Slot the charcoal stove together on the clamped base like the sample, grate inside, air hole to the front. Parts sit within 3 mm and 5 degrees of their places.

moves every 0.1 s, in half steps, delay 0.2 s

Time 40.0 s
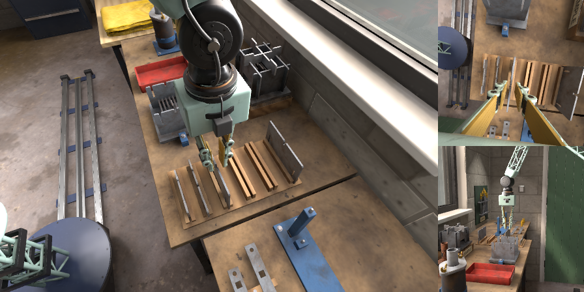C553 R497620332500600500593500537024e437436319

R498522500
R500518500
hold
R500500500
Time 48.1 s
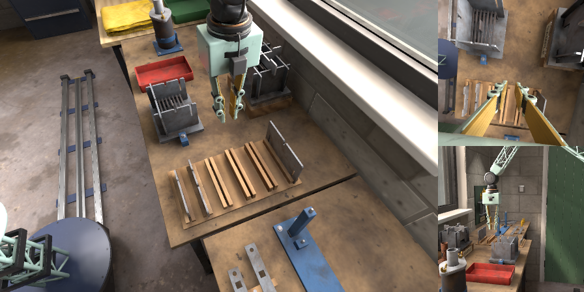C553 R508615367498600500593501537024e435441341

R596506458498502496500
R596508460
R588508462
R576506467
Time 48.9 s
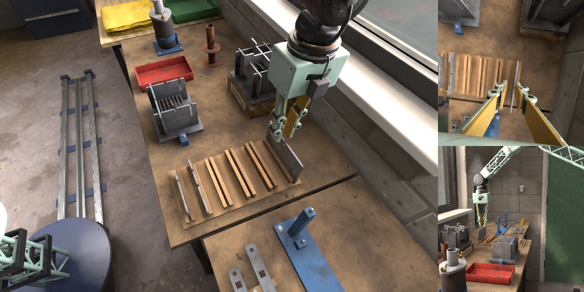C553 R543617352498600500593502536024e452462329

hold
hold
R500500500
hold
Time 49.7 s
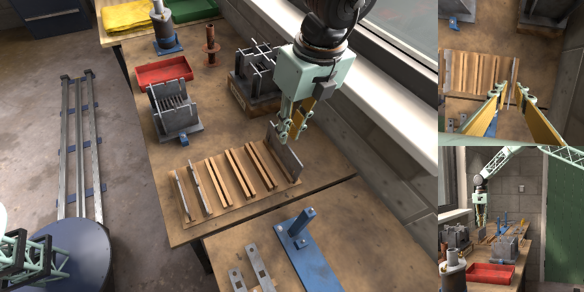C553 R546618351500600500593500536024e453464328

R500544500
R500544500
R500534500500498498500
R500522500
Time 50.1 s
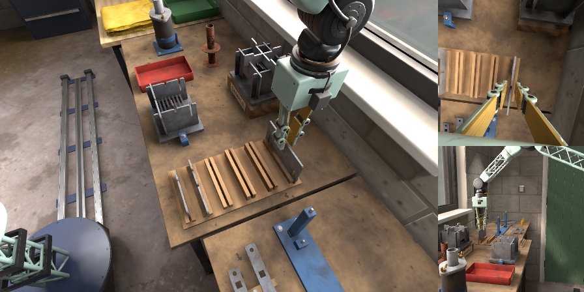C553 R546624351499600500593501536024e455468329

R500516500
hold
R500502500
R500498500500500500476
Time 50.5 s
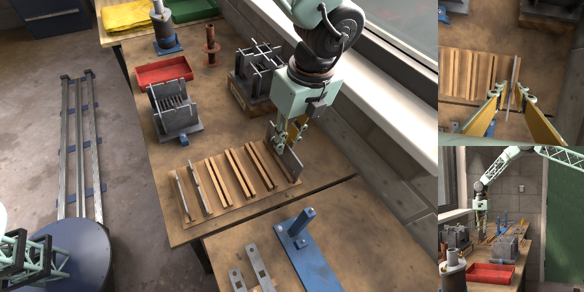C553 R546630351500600500593500537024e457471329

hold
hold
hold
hold
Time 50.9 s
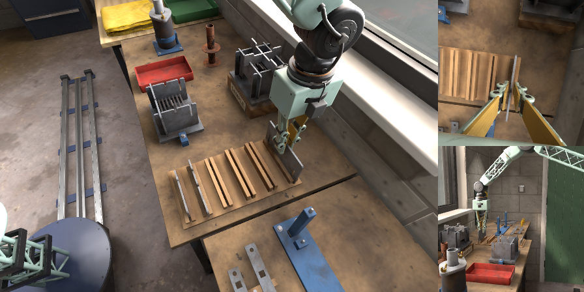C553 R546630351500600500593500537008e457472329

hold
R500498500
R500488500
R500472500
R500444500
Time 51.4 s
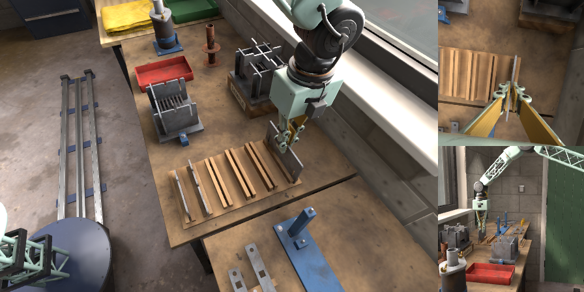C553 R546630351500600500593500537004e457471329

R498424502
R492404506
R485402511
R471410521
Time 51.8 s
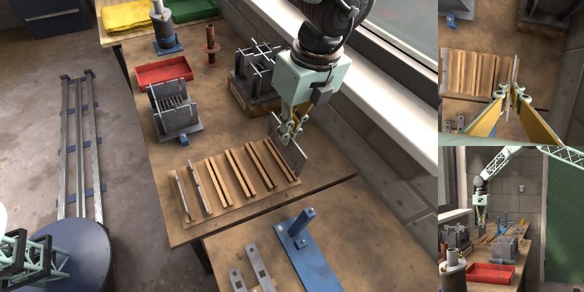C553 R546618351500600500593500537004e454465329

R457428530
R438446541
R428458551
R417474558
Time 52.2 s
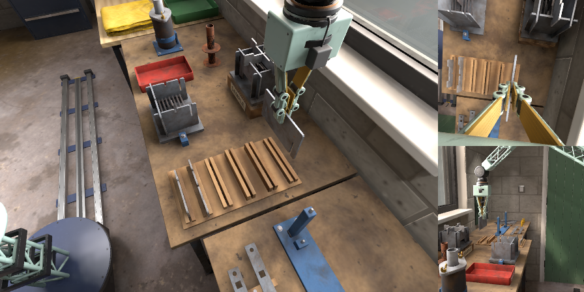C553 R540602355501600500593499537004e445451330

R411486562
R409494562
R409496560
R411496562
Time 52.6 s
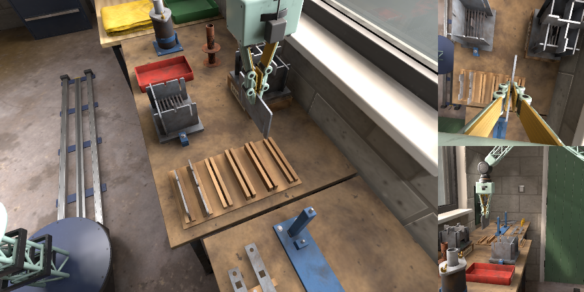C553 R520597369502600500593499537004e434438337

R411496562
R409496562
R409496562
R409496562
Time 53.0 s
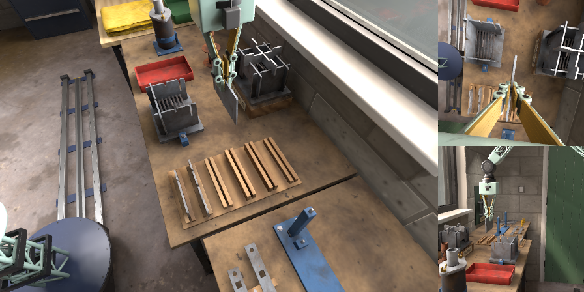C553 R503597380501600500593499537004e424431345

R411496562
R419496558
R428496551
R442500537
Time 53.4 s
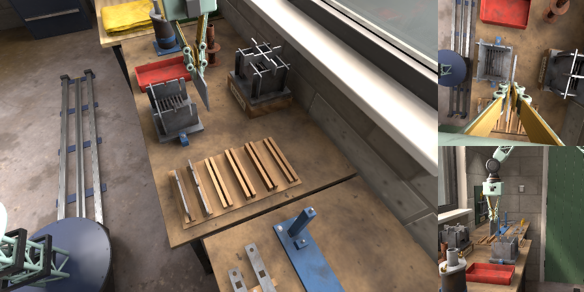C553 R481597396502600500593499537004e414425354

R459504528
R479504517
R492504508
hold
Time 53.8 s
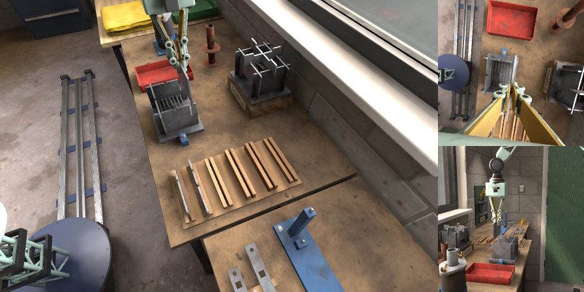C553 R470598403501600499593499537004e407422360

hold
hold
hold
R500506498
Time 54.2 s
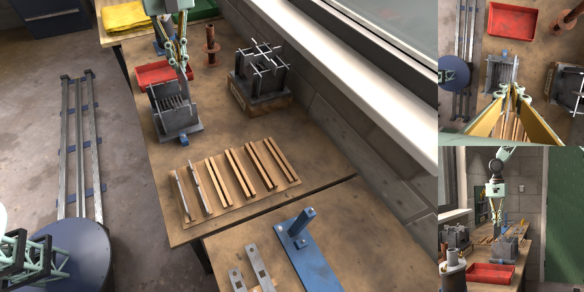C553 R469599404500600500593500537004e408423361

R500516498
R500526498
R498532500
R500540500
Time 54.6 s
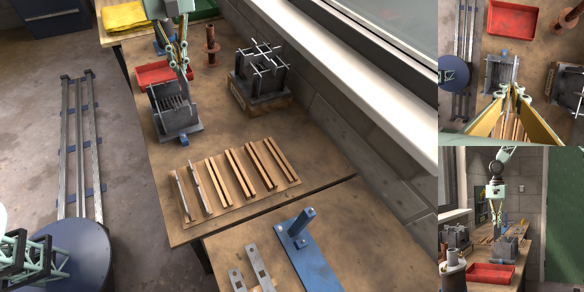C553 R469602404500600500593500537004e408424362

R500544500
R500538500
R498526500
R498518500
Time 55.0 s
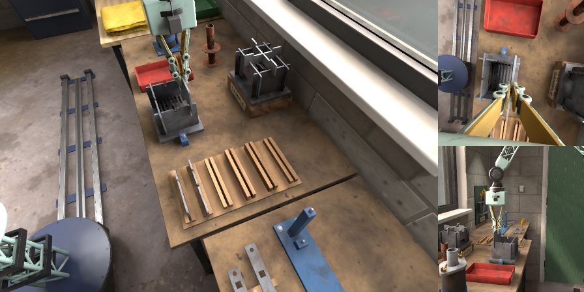C553 R469612404500600500593500537004e413430364

R500518500
R500528500
R500538500
R500542500
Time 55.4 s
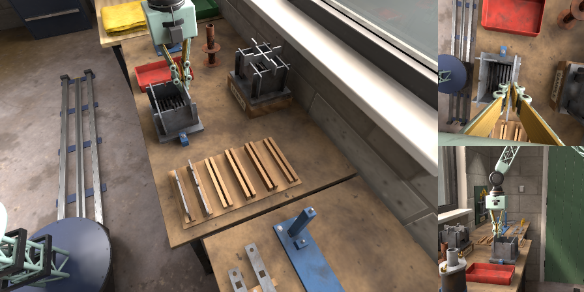C553 R469617404500600500593500537004e415434366

R500534498
R500520498
R498510500
hold
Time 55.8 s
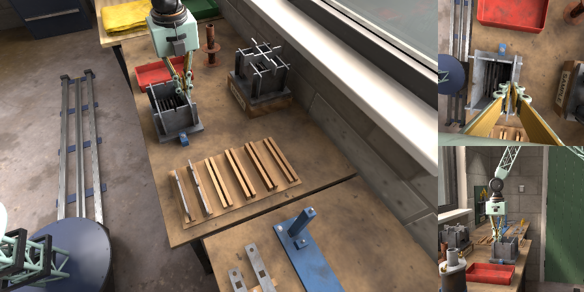C553 R469626404500600500593500537004e419440369

R500498500
hold
R500498500
R500502500502500500518
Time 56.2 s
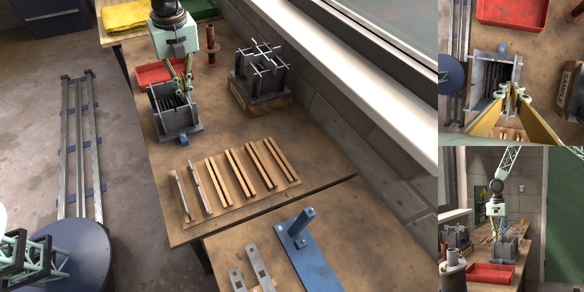C553 R469627404500600500593500537004e420441369

hold
R500498500500500500500
R500488500
R500472500
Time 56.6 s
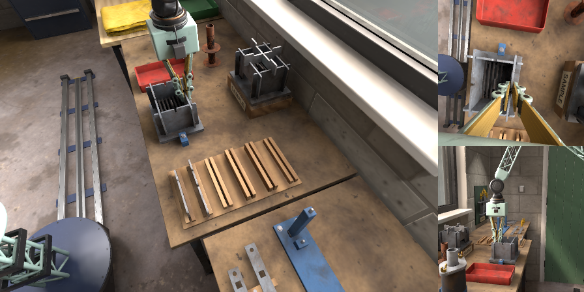C553 R469627404500600501593500537015e420441369

R500456498
R500444496
R503446482
R506460462
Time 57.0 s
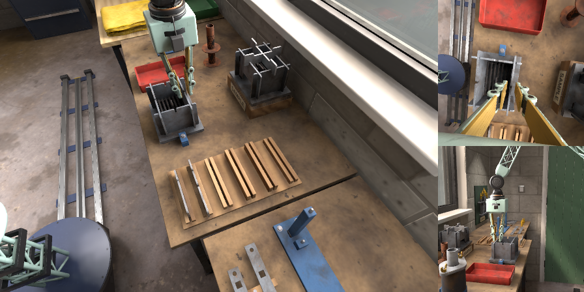C553 R469620403500600500593500537024e418437367

R513478437
R516490415
R519496401
R519500397
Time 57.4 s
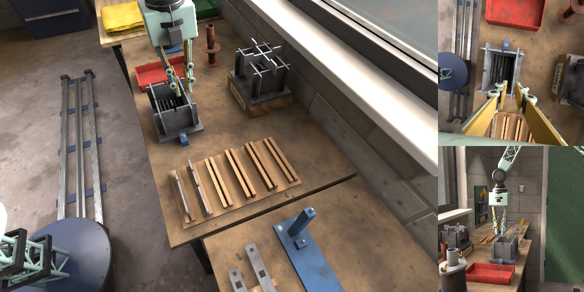C553 R471612393500600501593500537024e415430360

R519502397
R521504397
R519506397
R519512397
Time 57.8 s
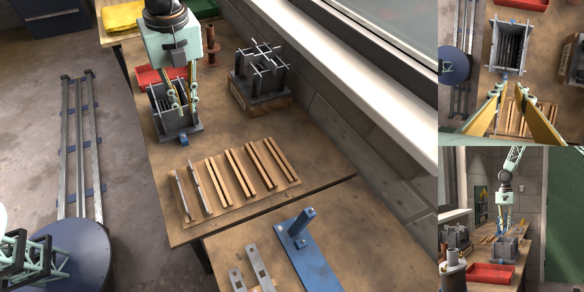C553 R475612371500600502593500537024e420426346

R519520399
R519526401
R516536407
R516544417
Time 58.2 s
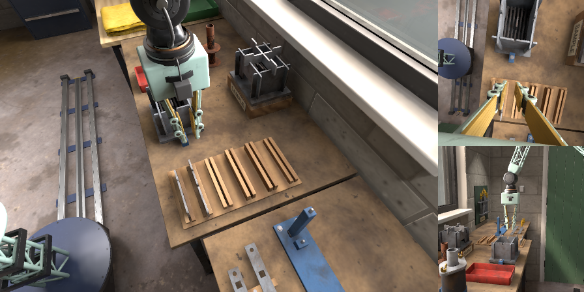C553 R479616348500600502593500537024e426427332

R513550429
R511550442
R508546462
R505536478
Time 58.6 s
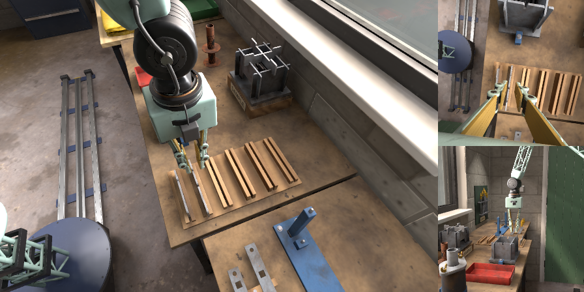C553 R482625331499600502593500537024e434432321

R503522488
R500510494
R500504498
hold
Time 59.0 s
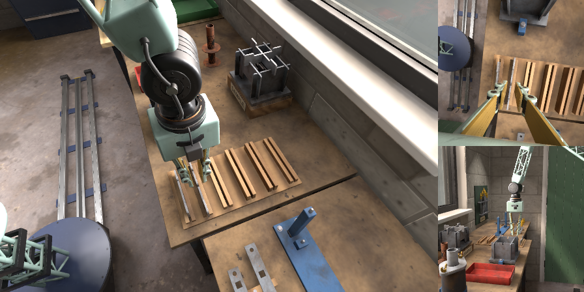C553 R483632326499600501593500537024e439438317

hold
hold
R500508500
R500518500
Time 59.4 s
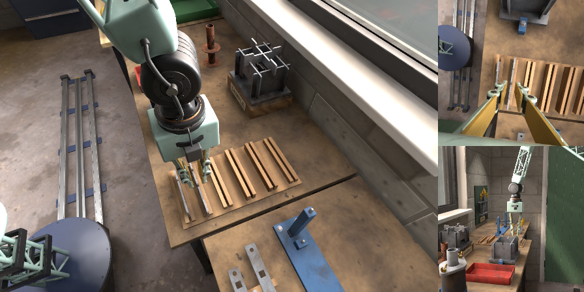C553 R483632326500600500593500537024e440439318

R500530500
R500536500
R500534500
R500528500
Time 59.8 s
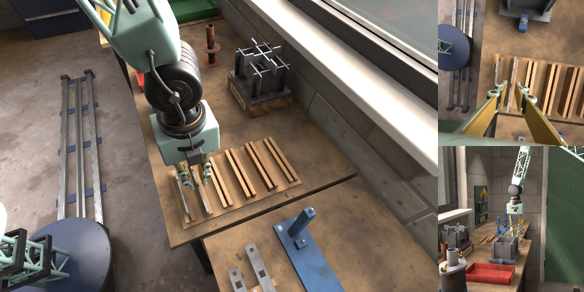C553 R483637326500600500593500537024e442441318

R500520500
R500514500
R500506500
R500502500
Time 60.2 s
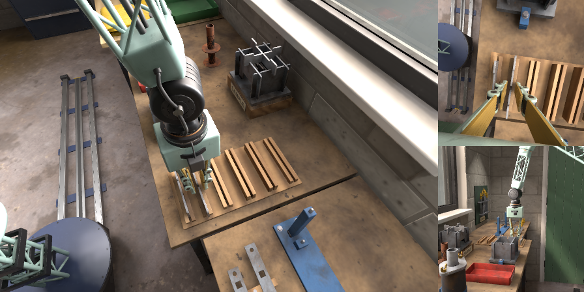C553 R483643326500600500593500537024e445446319

hold
R500500500498502500476
R500500500
R500500500500500500500
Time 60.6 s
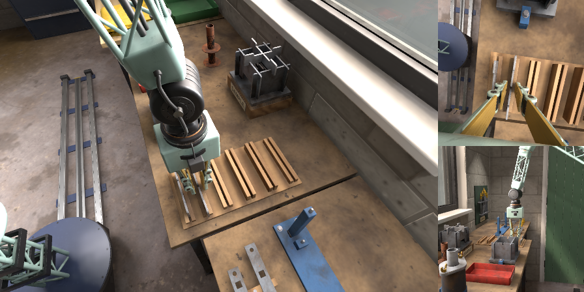C553 R483643326500600500593500537024e446447319

hold
R500500500
hold
R500494500
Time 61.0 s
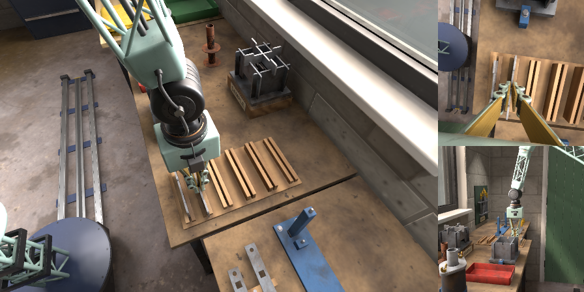C553 R483643326500600500593500536004e446447319

R500482500
R500462500
R500438500
R498420504
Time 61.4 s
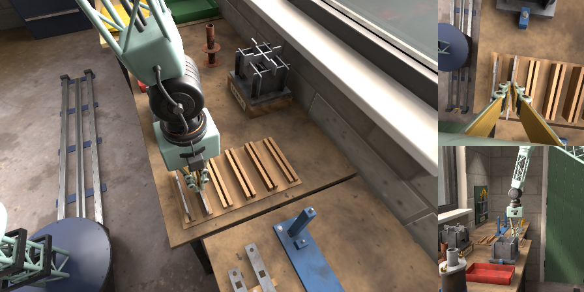C553 R483642326500600500593500537004e445446319

R498412508
R493416518
R489426531
R484440551
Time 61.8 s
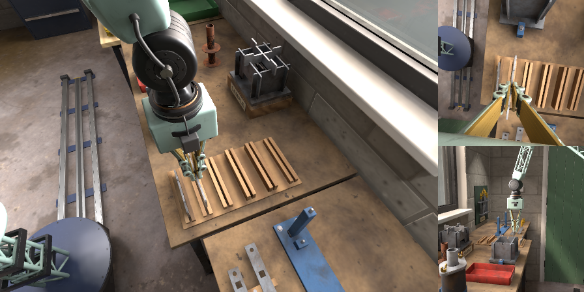C553 R483626327501600500593499536004e436434318

R479454565
R472470579
R468482591
R465492598
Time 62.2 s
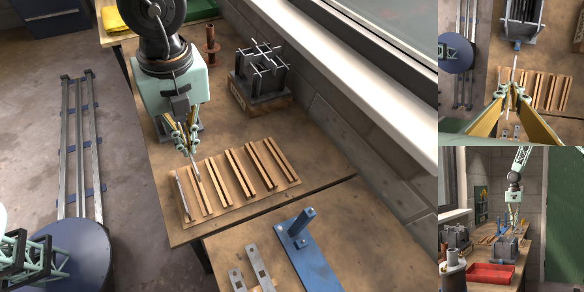C553 R479612339500600499593500536004e425424324

R463496600
R463498600
R463500602
R463500602
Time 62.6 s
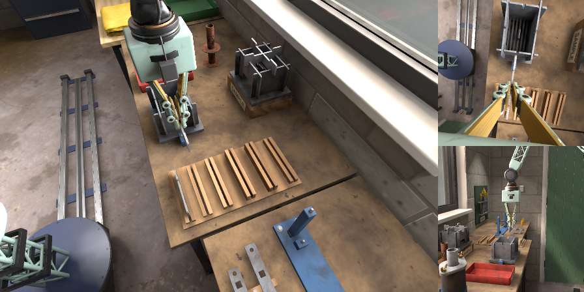C553 R471610360500600498593500536004e419422338

R465500602
R467498597
R468500589
R472502575
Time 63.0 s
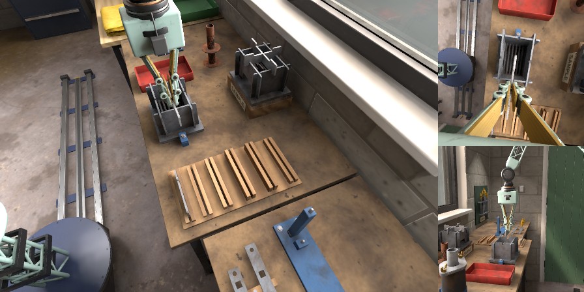C553 R463610383500600498593500536004e413423352

R481506559
R488508539
R493508520
R498504506
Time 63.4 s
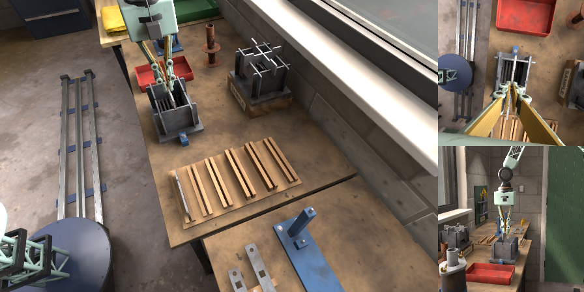C553 R458611397500600498593500537004e408425363

hold
hold
hold
R500506500
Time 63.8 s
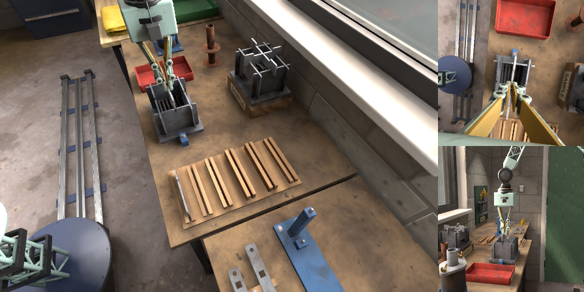C553 R457612399500600500593500536004e408426364

R500516500
R500518500502500498500
R500516498
R500514498
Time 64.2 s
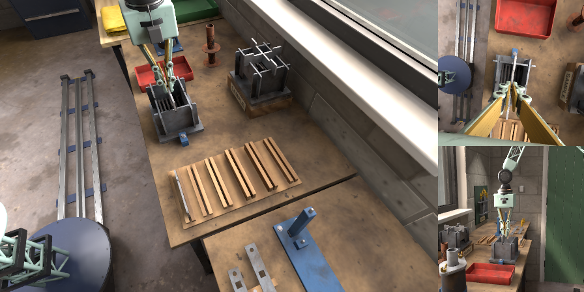C553 R457614399500600500593500537004e409427365

R500518500
R500514500
R500508500
hold
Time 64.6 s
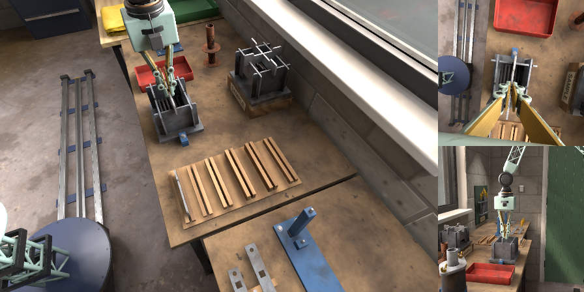C553 R457618399500600501593499537004e411429366

hold
hold
R500502500500500502518
R500498500500500500500
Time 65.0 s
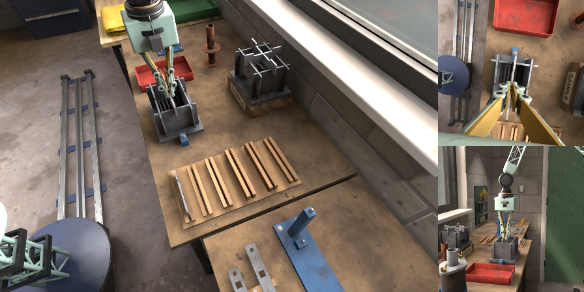C553 R457619399501600501593499537004e412430366

R500488500
R498474500
R500458498
R502450492
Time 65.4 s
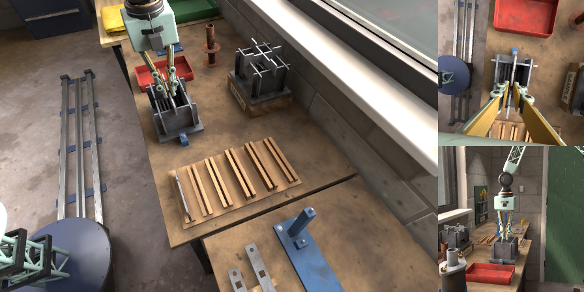C553 R457617399501600500593499537022e411429366

R505454474
R508466454
R511482428
R514492409
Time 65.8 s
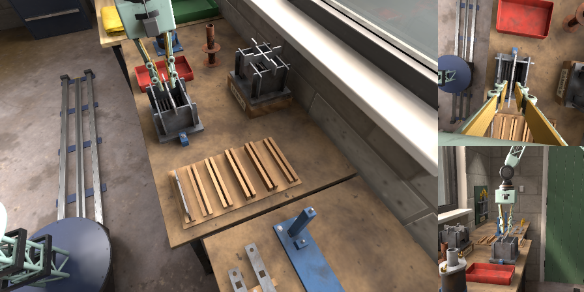C553 R458608397501600501593499537024e407422361

R519500399
R519504397498500502500
R517504397
R517508397
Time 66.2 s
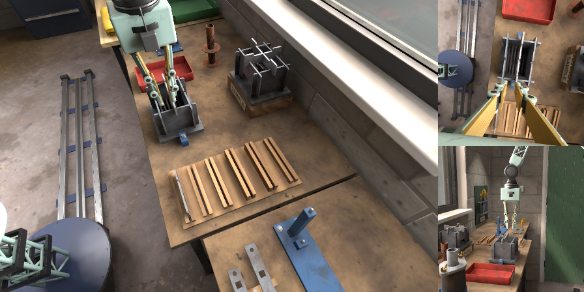C553 R461606375501600502593499537024e409418349

R519514401
R516524405
R514532411
R514540419
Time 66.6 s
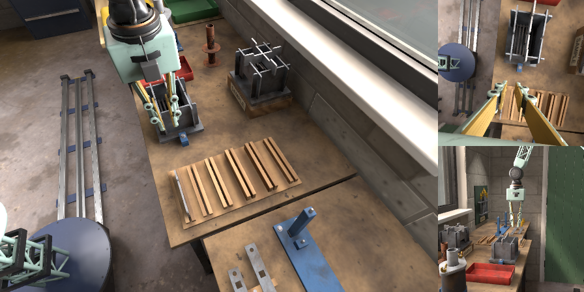C553 R465607356500600502593499537024e415417335

R513550429496500500500
R511558436
R509562446
R506562458
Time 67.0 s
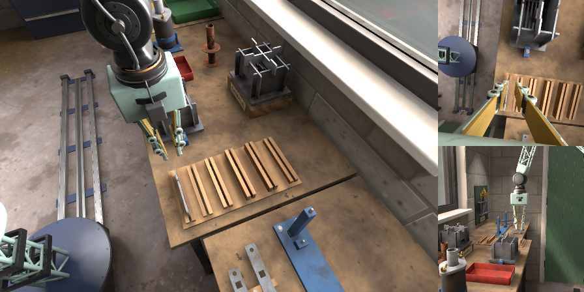C553 R468618336499600502593500537024e424423325

R505554472
R503540482
R502522490
R502512496
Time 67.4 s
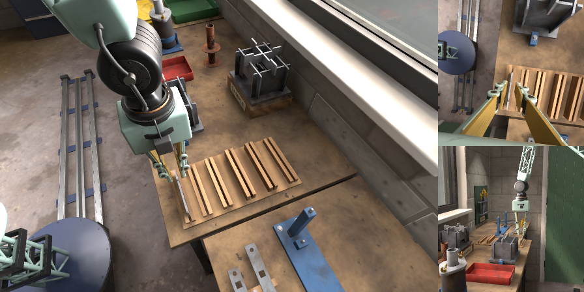C553 R469630328499600501593500537024e434432320

R500504498
hold
hold
hold
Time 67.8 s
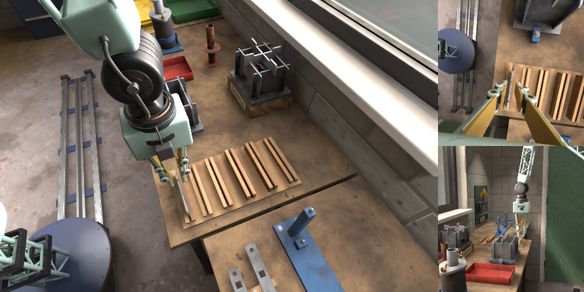C553 R470632327500600500593500537024e436435320

R500508500
R500518500
R500530500
R498538500
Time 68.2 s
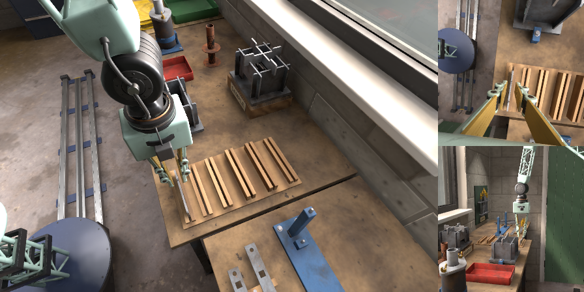C553 R469633327500600500593500537024e437435320

R500536500
R500528500
R500518500
R500512500
